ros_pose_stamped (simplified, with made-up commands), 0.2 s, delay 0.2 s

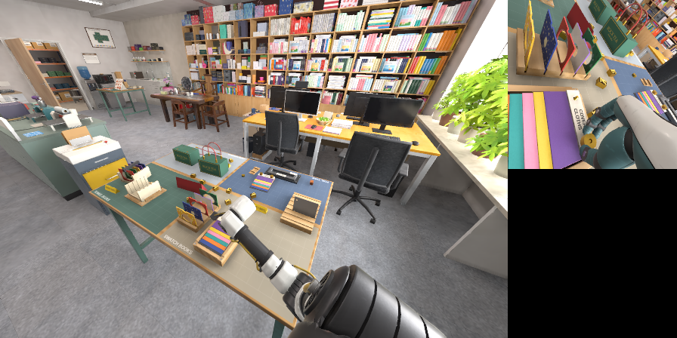R 483 -384 78, 0 1 -100, 89 -46 0, 15, tips 16 31 124, 24 59 126, 6 63 125, -10 41 56, -22 41 51. Base. Head -46 32. Camera 55 -68 712, 59 -60 -54, -72 -70 0
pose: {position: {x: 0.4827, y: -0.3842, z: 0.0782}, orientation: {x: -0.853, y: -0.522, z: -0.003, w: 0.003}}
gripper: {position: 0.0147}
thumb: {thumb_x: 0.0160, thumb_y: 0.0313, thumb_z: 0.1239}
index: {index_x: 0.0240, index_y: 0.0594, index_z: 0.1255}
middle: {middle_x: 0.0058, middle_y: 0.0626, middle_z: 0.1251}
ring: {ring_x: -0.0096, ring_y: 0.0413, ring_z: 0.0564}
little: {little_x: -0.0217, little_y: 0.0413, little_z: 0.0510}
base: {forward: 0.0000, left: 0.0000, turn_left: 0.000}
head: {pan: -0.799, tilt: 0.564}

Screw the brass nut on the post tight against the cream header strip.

pose: {position: {x: 0.4834, y: -0.3852, z: 0.0783}, orientation: {x: -0.996, y: -0.091, z: -0.001, w: 0.002}}
gripper: {position: 0.0004}
thumb: {thumb_x: 0.0174, thumb_y: 0.0406, thumb_z: 0.1219}
index: {index_x: 0.0233, index_y: 0.0554, index_z: 0.1242}
middle: {middle_x: 0.0055, middle_y: 0.0558, middle_z: 0.1231}
ring: {ring_x: -0.0107, ring_y: 0.0432, ring_z: 0.0555}
little: {little_x: -0.0214, little_y: 0.0413, little_z: 0.0508}
base: {forward: -0.0001, left: 0.0000, turn_left: 0.000}
head: {pan: -0.796, tilt: 0.564}
